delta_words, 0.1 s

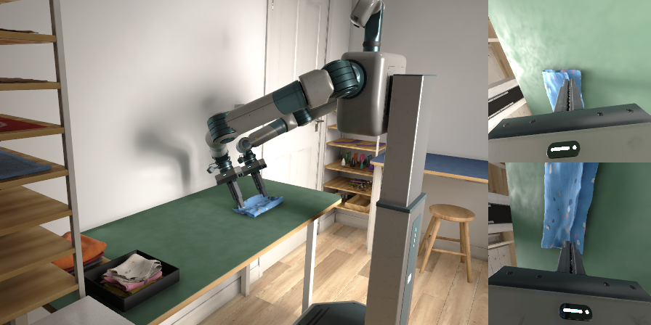R 108 587 1752, 39 89 -26, -71 46 53, 2. L -2 588 1603, 39 89 -25, -71 46 54, 3. Base. Camera 1396, 1 24 97, 100 -2 0

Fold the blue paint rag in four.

R left 3 down 7 away 3 tipaway 0 open 3 L left 4 down 6 away 2 tipaway 0 open 2 B500500500
